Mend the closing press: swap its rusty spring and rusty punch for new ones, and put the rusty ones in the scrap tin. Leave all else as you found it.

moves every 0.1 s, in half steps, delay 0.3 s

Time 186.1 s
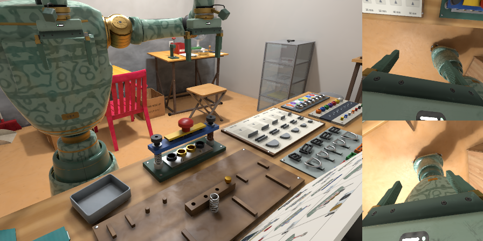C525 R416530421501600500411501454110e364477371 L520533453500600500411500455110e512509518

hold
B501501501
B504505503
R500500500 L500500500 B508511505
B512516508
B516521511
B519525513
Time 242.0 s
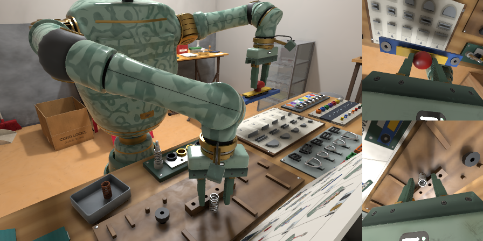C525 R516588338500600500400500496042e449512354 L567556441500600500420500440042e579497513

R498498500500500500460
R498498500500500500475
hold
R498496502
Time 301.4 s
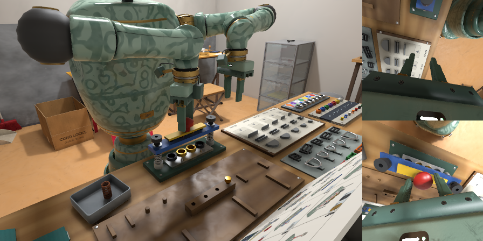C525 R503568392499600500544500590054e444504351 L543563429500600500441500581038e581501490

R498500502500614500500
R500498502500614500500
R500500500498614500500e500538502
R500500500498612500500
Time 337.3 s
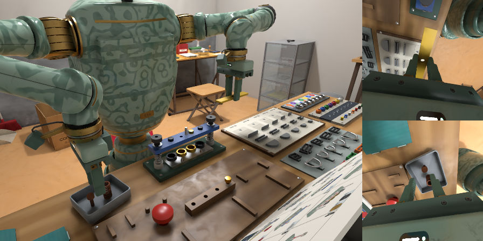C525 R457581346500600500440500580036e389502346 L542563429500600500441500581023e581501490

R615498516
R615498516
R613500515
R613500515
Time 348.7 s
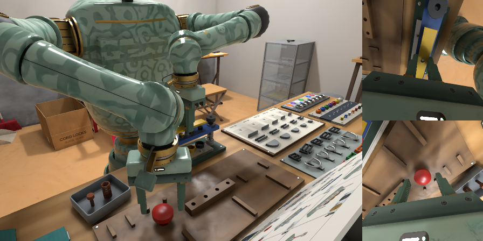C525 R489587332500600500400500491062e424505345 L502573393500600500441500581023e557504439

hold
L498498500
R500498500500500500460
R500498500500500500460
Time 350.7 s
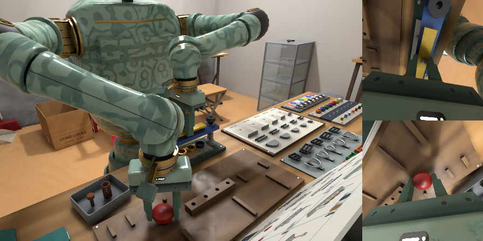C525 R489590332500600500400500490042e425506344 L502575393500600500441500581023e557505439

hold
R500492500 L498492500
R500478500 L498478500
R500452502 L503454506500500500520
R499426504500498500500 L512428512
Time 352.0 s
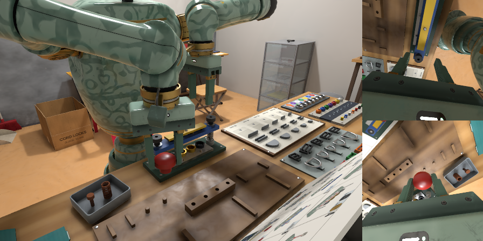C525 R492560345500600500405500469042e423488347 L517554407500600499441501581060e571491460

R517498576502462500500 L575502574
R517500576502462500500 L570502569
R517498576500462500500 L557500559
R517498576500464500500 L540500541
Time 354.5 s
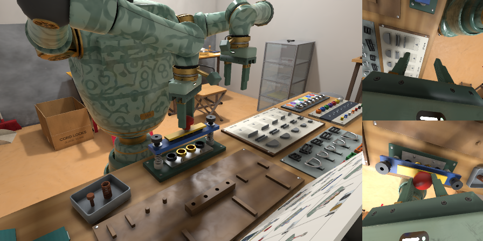C525 R503567392500600500457500410042e446489355 L545554434500600500441500581060e581498497

R500504502500588500500
R500504502500608500500
R500504502500610500500
R500504500500610500500
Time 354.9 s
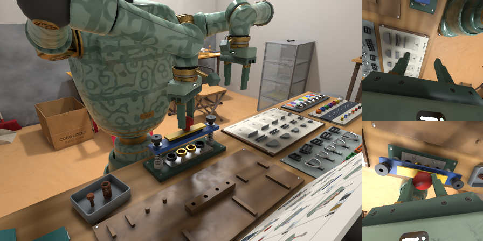C525 R503567392500600500439500421042e446490355 L545554434500600500441500581060e581498497

R500504500500610500500
R500504500500610500500
R500504500500610500500 L500500500
R500504500500612500500
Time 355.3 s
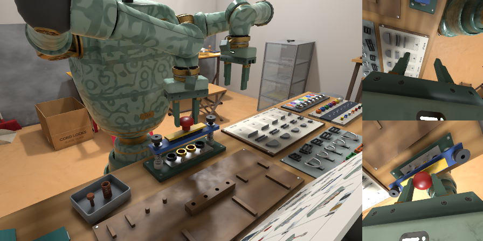C525 R503567392500600500401500487042e445493354 L545554434500600500441500581060e581498497

R500502500498612500500
R500502500498610500500
R500502500498610500500
R500502500498610500500
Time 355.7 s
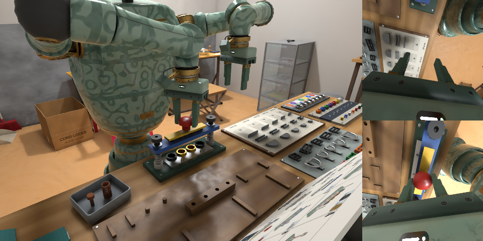C525 R503567392500600500416500554042e445495353 L545554434500600500441500581060e581498497

R500502500498612500500
R500502502498612500500
R500502502498610500500
R500502502498610500500
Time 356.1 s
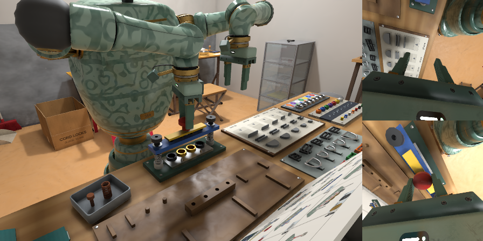C525 R503567392500600500489500599042e444500352 L545554434500600500441500581060e581498497

R500502502500610502500
R500502502500610502500
R500502502498612502500
R500502502498612502500
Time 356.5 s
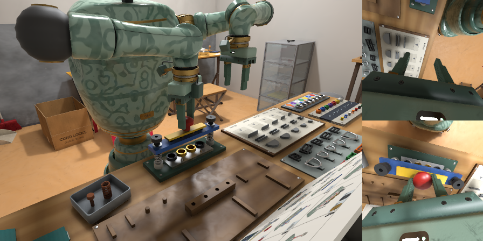C525 R503567392501600500555499583042e444503351 L545554434500600500441500581060e581498497

R500502502500610502500
R500502502500610502500
R500502502500610502500
R500502502500612502500
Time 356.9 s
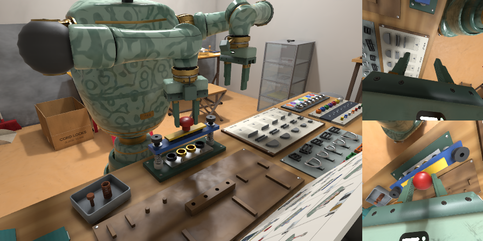C525 R503567392501600500598499519042e444509351 L545554434500600500441500581060e581498497

R500502502500606502500
R500502502500576502500
R501502504500542500512
hold
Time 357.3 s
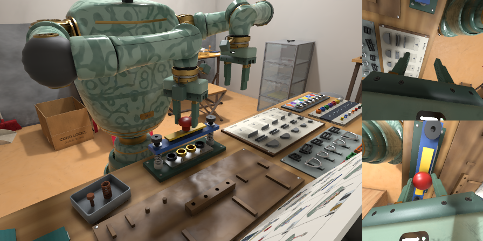C525 R503567392501600500582500443042e444514351 L545554434500600500441500581060e581498497

hold
hold
hold
R500498500500454500500
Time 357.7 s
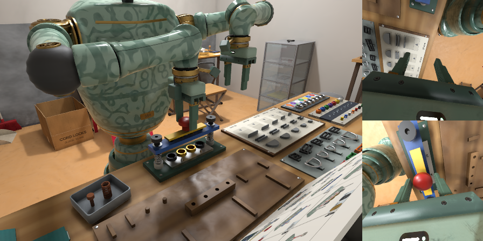C525 R503568392500600500556500417054e444518351 L545554434500600500441500581060e581498497

R500498500500406500500
R498500500500386500500
R498500500500386500500
R500498500500386500500
R500498500500386500500
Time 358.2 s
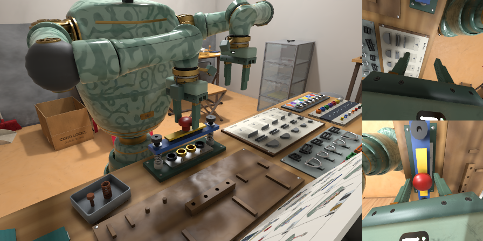C525 R503568392500600500585500448054e444513351 L545554434500600500441500581060e581498497

R498498500500386500500
R498500500502386500500
R500498502502386500500
R500498502500386500500
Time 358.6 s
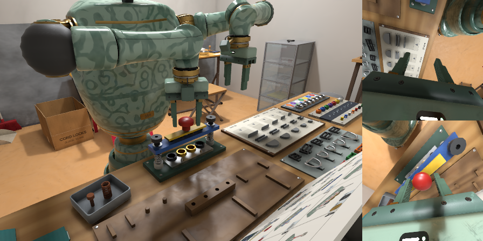C525 R503568392500600500598500518054e444508351 L545554434500600500441500581060e581498497

R498498500500388500500
R498500500502386500500
R500500500502386500500
R500498500502386500500
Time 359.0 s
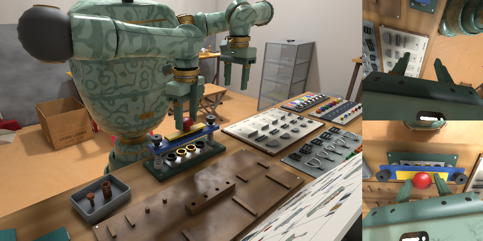C525 R503568392500600500544500590054e445501352 L545554434500600500441500581060e581498497

R500498500502386500500
R498500500500386498500
R498498500500386498500
R498498502502386500500
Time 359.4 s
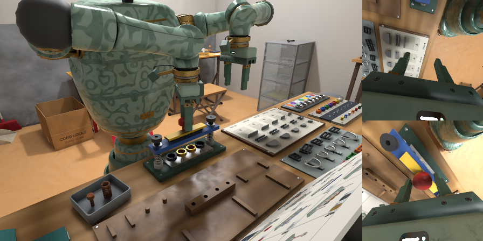C525 R503567392500600500464500593054e445497353 L545554434500600500441500581060e581498497

R500498502502386500500
R500500500500388500500
R498500500500386500500
R498498500500386500500
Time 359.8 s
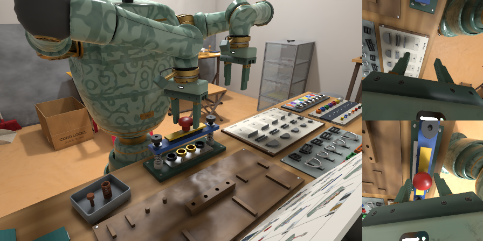C525 R503567392500600500411500545054e445494354 L545554434500600500441500581060e581498497

R500498500502386500500
R500498500502386500500
R500500500500386500500
R498500502500394500460
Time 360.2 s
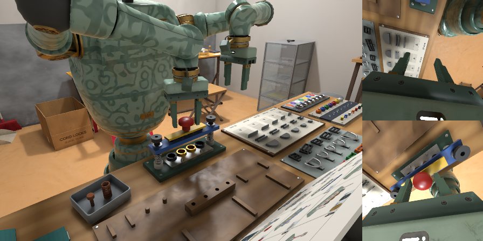C525 R503568392500600500406500465054e446490355 L545554434500600500441500581060e581498497

R498498502500434500460
R500498500500484500460
R500498500500542500490
R500498500498588500490
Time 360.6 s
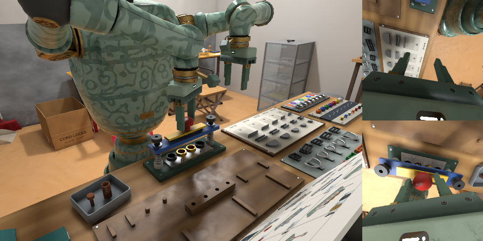C525 R503568392500600500461500408053e446488356 L545554434500600500441500581060e581498497

R500498500498610500490
R500498500498612500500
R500498500498612502500
R500500500498612502500
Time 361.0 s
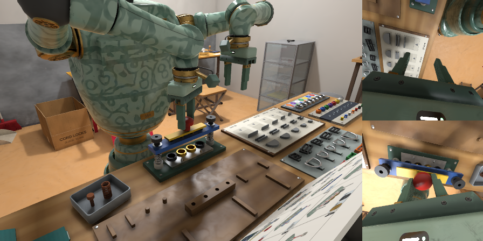C525 R503567392500600500443500418042e446489356 L545554434500600500441500581060e581498497

R498500502498612502500
R498500502498612502500
R498498502498612502500
R500498500498612502500
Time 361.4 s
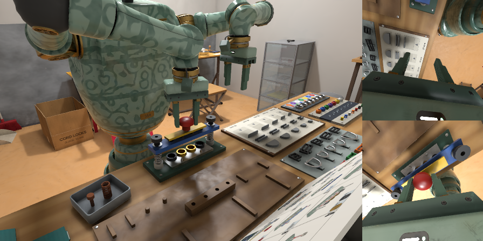C525 R503567392500600501401501486042e445491354 L545554434500600500441500581060e581498497

R500498502498614502500
R500498502498614502500
R500498502498612502500
R500498502498612502500
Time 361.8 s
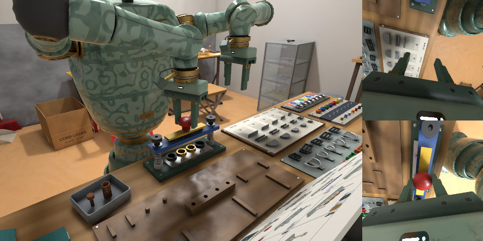C525 R503568392501600501429500570042e445495353 L545554434500600500441500581060e581498497

R500498502498612502500
R500498502500612500500e499528496
R500498502500612500500
R500498502500612500500
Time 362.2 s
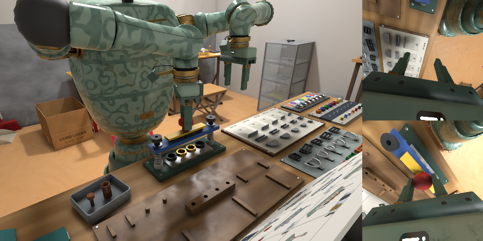C525 R503568392500600500493500600042e445498352 L545554434500600500441500581060e581498497

R500498502500612500500
R500498502500612500500
R500498502500612500500
R500498502500614500500
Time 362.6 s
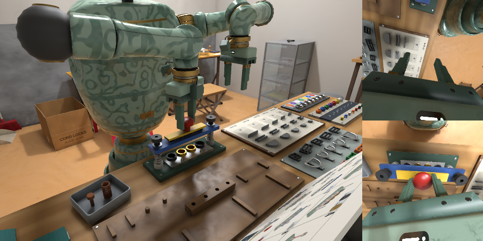C525 R503568392500600500568500574042e444503352 L545554434500600500441500581060e581497497

R500498502500614500500
R500498502500612500500
R500498502500612500500
R500498502500606500500
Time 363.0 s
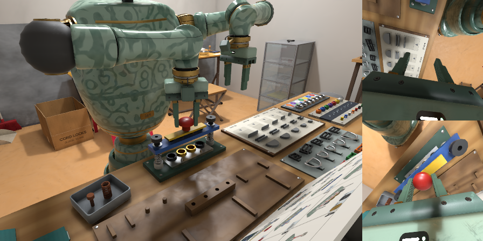C525 R503568392500600500600500501042e444509351 L545554434500600500441500581060e581497497

R500498502500576498500
R500498502500540498512
R500496502500516500500
R500498500500502500500
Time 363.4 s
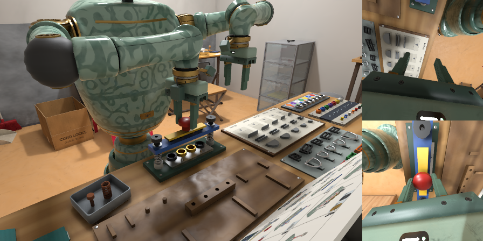C525 R503568392499600500565500424042e444516351 L545554434500600500441500581060e581497497

hold
hold
hold
R500500502500454500500
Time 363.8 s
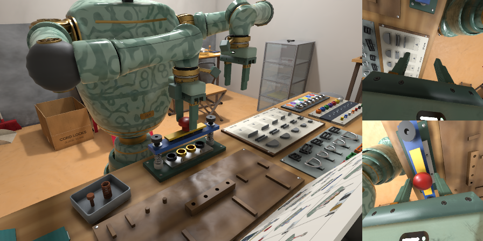C525 R503568392500600500556500417054e444516351 L545554434500600500441500581060e581497497

R500500502502408500500
R498498500502388500500
R498498500500386500500
R498500500500386500500
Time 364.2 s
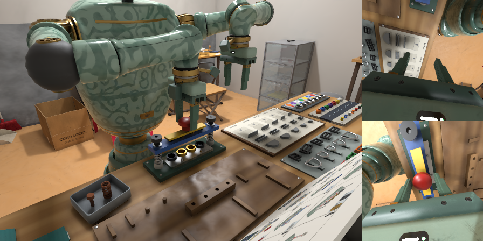C525 R503568392500600500566500425054e444515351 L545554434500600500441500581060e581498497

R500500502500386500500
R500498500502386500500
R498498500502386500500
R498498500500386500500
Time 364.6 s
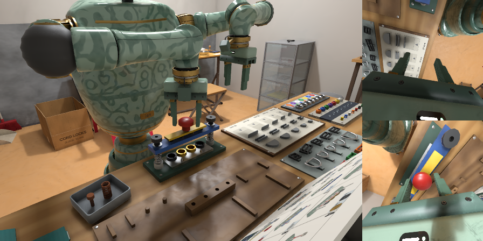C525 R503568392500600500600500507054e444507351 L545554434500600500441500581060e581497497

R498498502500386498500
R500498502502386500500
R498500500502386500500
R500500500500386500500
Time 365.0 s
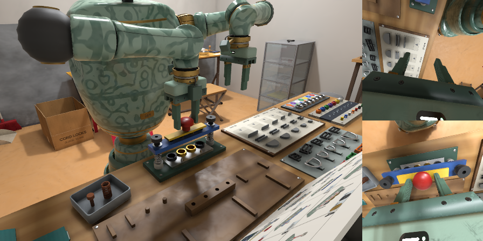C525 R503568392500600500570500572054e445503352 L545554434500600500441500581060e581497497

R500500500500386500500
R500498500502386500500
R498498500502386500500
R498498500502388500500
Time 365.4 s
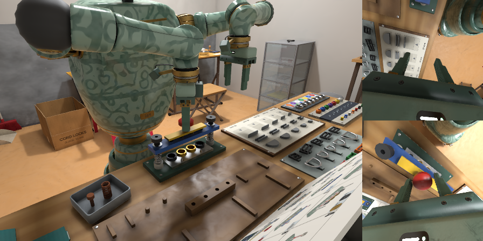C525 R503568392500600500483500599054e445497353 L545554434500600500441500581060e581497497

R498500502502386500500
R500500500500386500500
R500500500500386498500
R498498500502386500500
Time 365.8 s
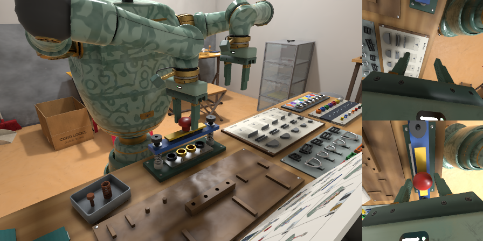C525 R503568392500600500416500555054e445493354 L545554434500600500441500581060e581497497

R498498500502386500500
R500498502500386500500
R500500502500386500500
R498500500500386500500
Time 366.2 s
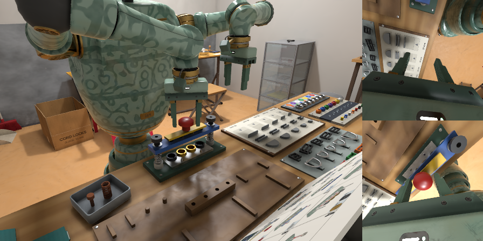C525 R503568392500600500401500485054e446491355 L545554434500600500441500581060e581497497

R498498500502394500460
R500498500500434500460
R500498500500484500490
R500498500500542500490
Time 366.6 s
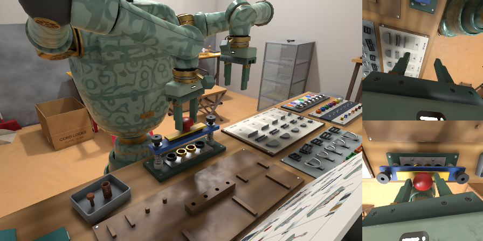C525 R503568392500600500453500412049e446488356 L545554434500600500441500581060e581497497

R500498500500588500490
R500498500498610500500
R500498500498612500500
R500500500498612500500
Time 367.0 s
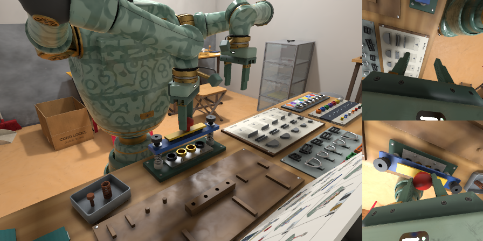C525 R503568392500600500451500413042e446488356 L545554434500600500441500581060e581497497

R500498500498612500500
R500498500498612502500
R500498500498612502500
R498500502498612500500
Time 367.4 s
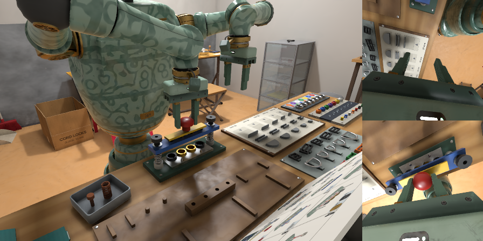C525 R503568392500600500403501476042e445491355 L545554434500600500441500581060e581497497

R498500502498612500500
R500498500498614502500
R500498500500614502500
R500498500498612502500e499524494
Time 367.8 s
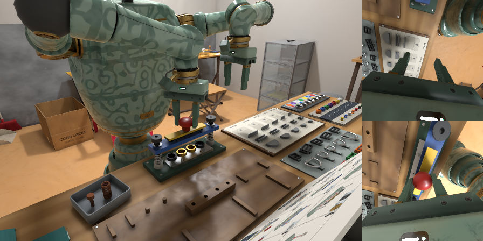C525 R503568392501600501411500545042e445493354 L545554434500600500441500581060e581497497

R498498502498612500500
R498498502498612500500
R500498502498612502500
R500498502500612502500
